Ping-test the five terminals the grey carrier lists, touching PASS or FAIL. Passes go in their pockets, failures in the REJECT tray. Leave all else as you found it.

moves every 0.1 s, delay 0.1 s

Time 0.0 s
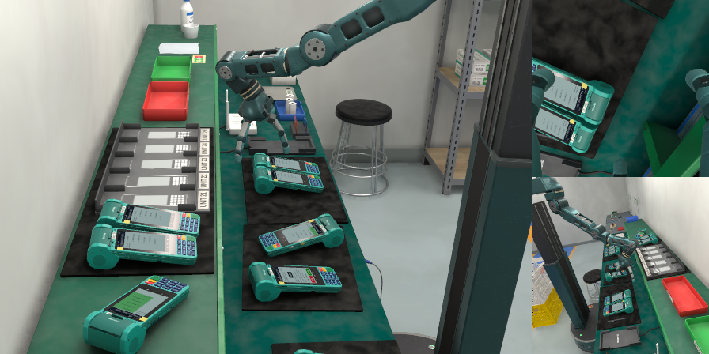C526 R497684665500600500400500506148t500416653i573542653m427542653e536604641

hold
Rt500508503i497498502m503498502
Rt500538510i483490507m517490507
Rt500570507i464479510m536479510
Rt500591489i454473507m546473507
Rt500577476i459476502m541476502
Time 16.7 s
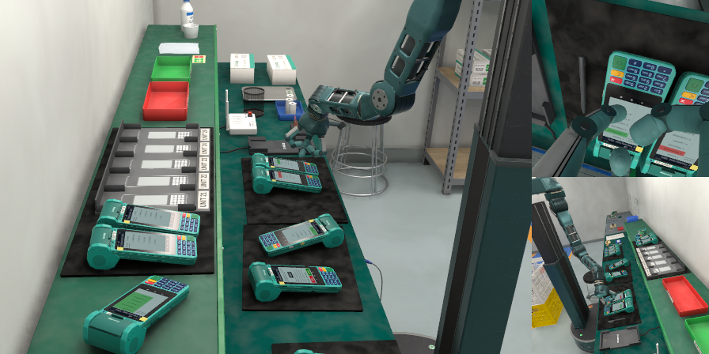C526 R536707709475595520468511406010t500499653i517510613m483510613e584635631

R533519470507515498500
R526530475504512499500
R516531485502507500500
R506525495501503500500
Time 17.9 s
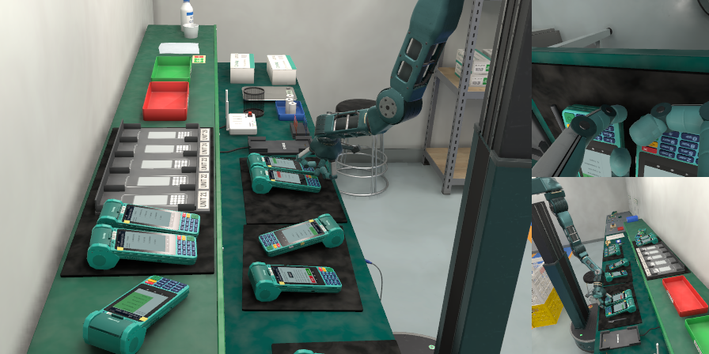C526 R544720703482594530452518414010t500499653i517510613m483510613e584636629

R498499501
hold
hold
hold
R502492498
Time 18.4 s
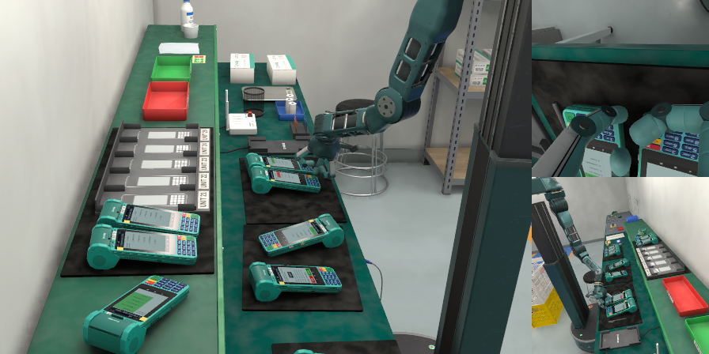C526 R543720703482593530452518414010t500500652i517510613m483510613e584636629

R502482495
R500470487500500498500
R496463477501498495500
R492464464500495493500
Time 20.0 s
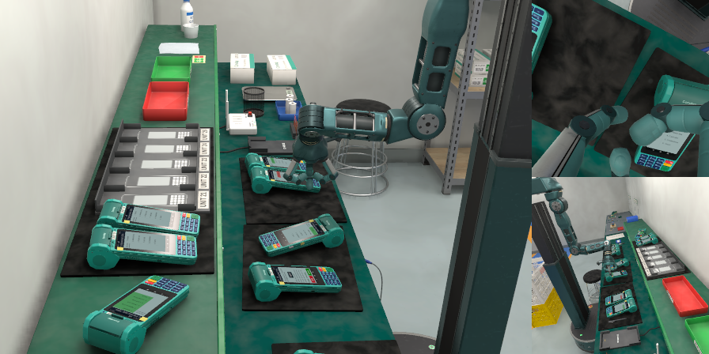C526 R533696628508599511506510401010t500500652i517510613m483510613e594638612

R494515443494485493500
R497522454495487494500
R499524467496489495500
R500516483
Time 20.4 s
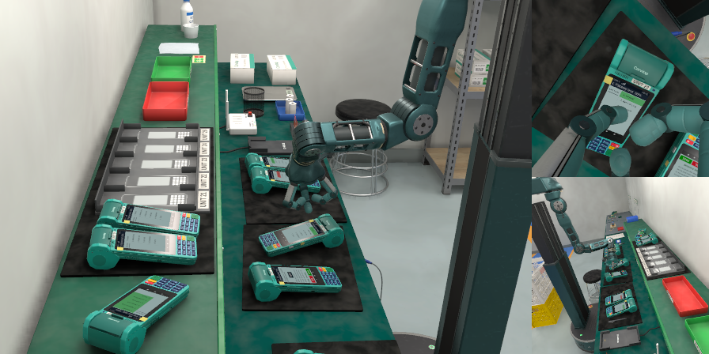C526 R532703606515599506526502404010t500500652i517510613m483510613e588638608

R500506495
R500501500
hold
R500501500
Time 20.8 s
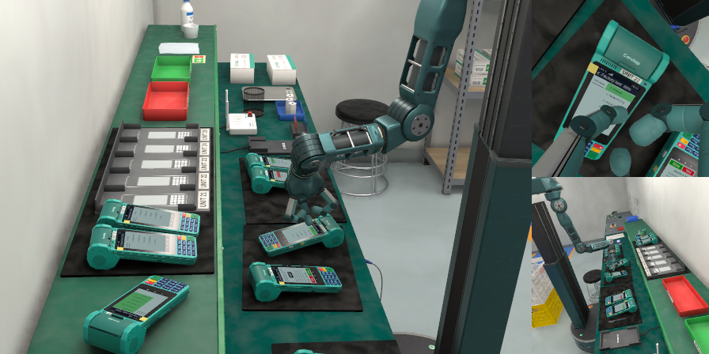C526 R532706604517598505530500405010t500500652i517510613m483510613e588638608

R501507500500499500500
R503513501
R503513501
R502509501
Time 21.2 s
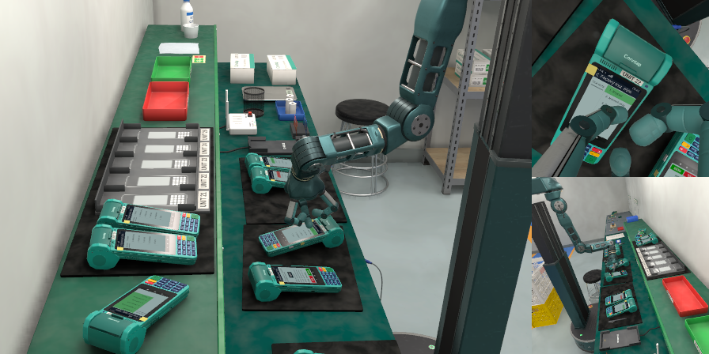C526 R532709604517598506530500405010t500500652i517510613m483510613e588638608

R501506500
R501505500
R501503500
Rt500499501
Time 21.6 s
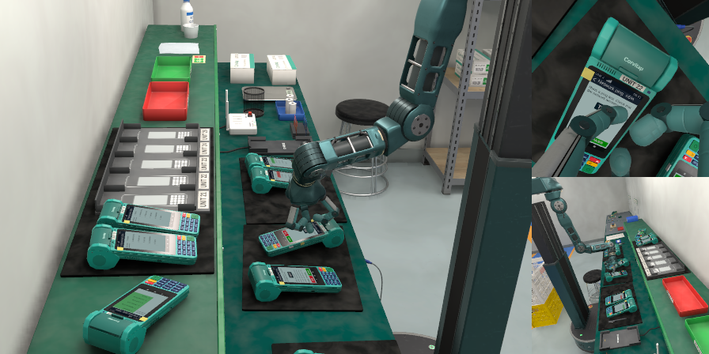C526 R533712604516599506530500405010t500501651i517510613m483510613e588638608

R500498500
R498495501
R493495507
R489498513
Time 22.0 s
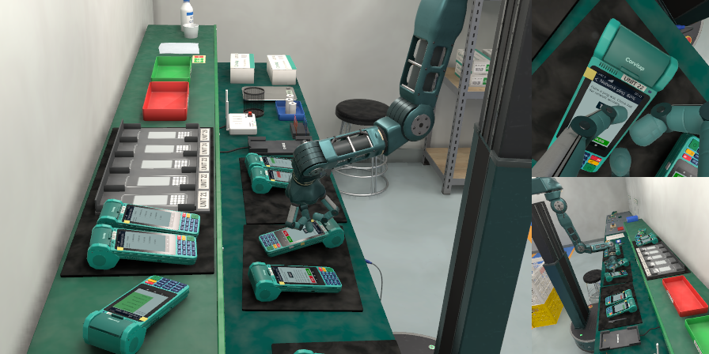C526 R532711605516598506530500405009t500500653i517510613m483510613e587638608

R492501510
R497504504
R501505501
R502505500
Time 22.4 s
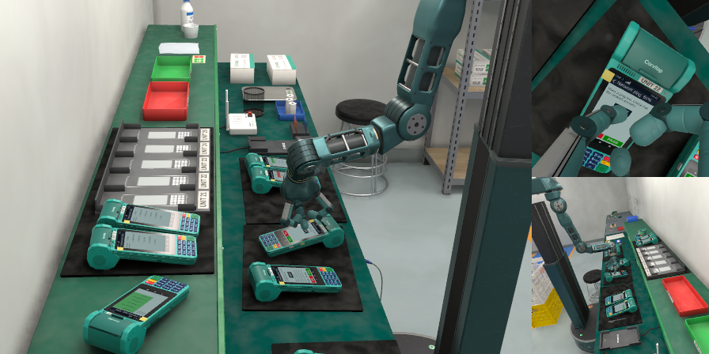C526 R530712608517598505530500405009t500500653i517510613m483510613e586637608

R501504500
hold
hold
hold
R500493497499499500500
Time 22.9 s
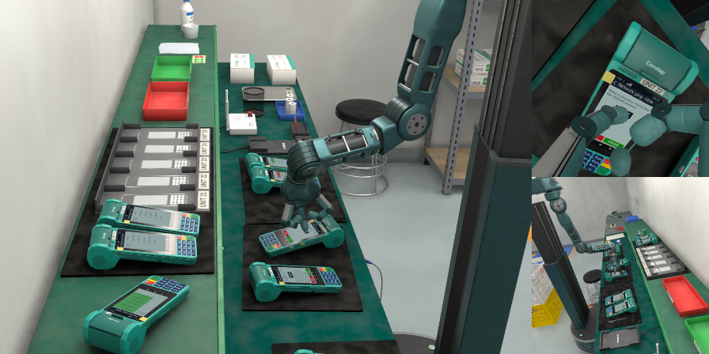C526 R530712608516599506530500405010t500501652i517510613m483510613e586637608

R498483493499498502500
R494473481498495505500
R492470469497491507500
R491477457495489508500
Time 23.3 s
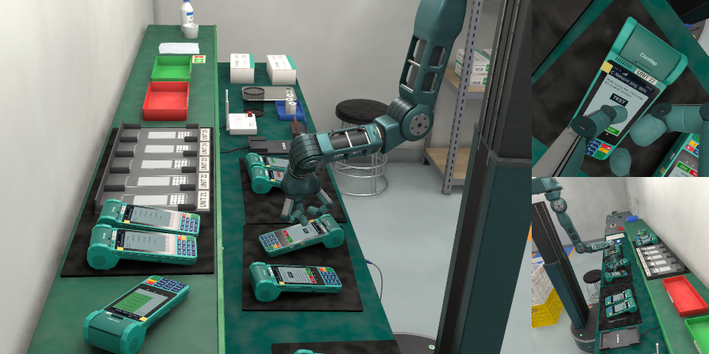C526 R528704602511599504536500407009t500500653i517510613m483510613e589638608

R491488450493488508500
R490495446491487509500
R490499446491487509500
R490503447491487510500
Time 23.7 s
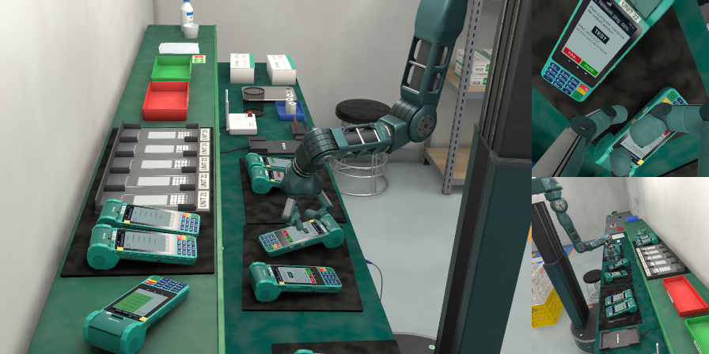C526 R524699584500600497550497414009t500500653i517510613m483510613e589638606

R492507449491487510500
R495515461493488508500
R497520474494491506500
R499515487496495503500
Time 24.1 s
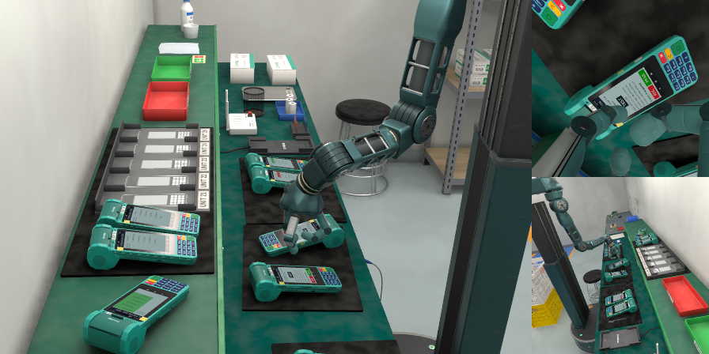C526 R521704561488598483567496426009t500500653i517510613m483510613e588637602

hold
hold
hold
hold
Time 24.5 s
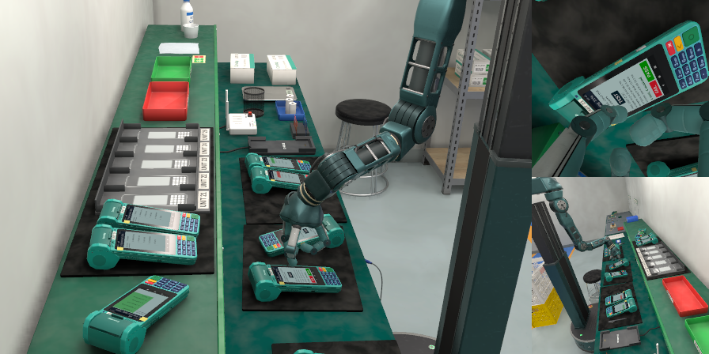C526 R521706559487597481569495428009t500500653i517510613m483510613e588637602

hold
R498508500
R497515500
R497514500
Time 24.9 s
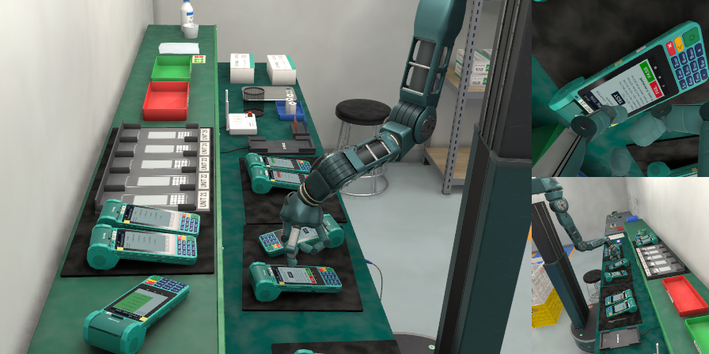C526 R520708559487597481569495428009t500500653i517510613m483510613e587637601

R498509500
R499506500
R500506501
hold
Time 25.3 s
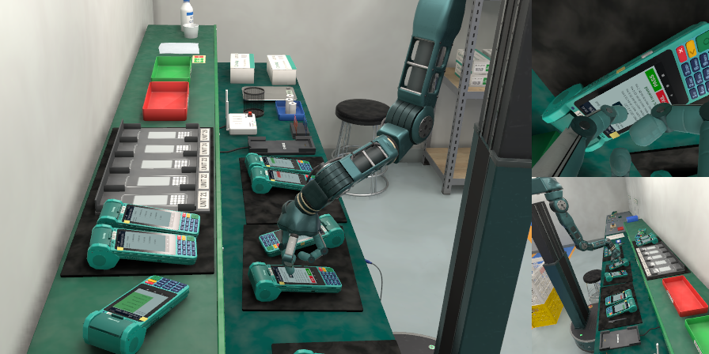C526 R519712559487597481569495428010t500501652i517510613m483510613e586637601

R500503500
hold
Rt500497502
hold
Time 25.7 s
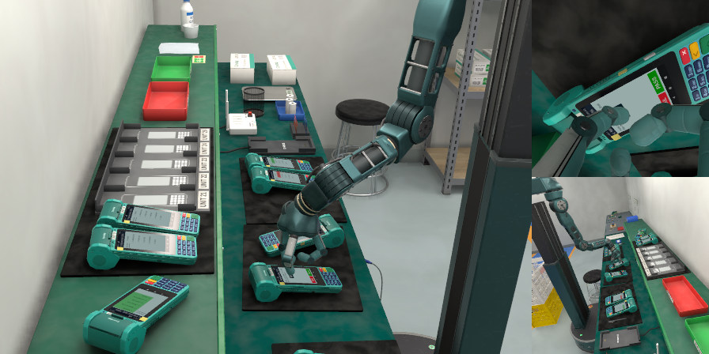C526 R519712559487597480569495428011t500503651i517510613m483510613e586637600

R501502500t500496503
R501500501501500500500t500495503
R502493503
R501483507502501499500t500495503
R499473520506504498500t500499500
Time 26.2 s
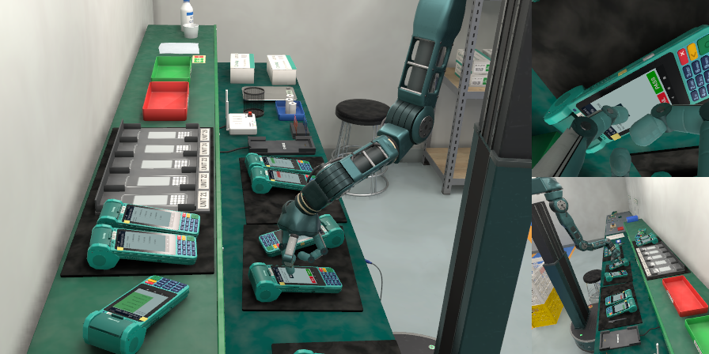C526 R520710560487597481569496428010t500499654i517510613m483510613e587637602

R497470536510506496500t500502499
R497479548512507495500
R498490555512508494500
R498501559512508494500
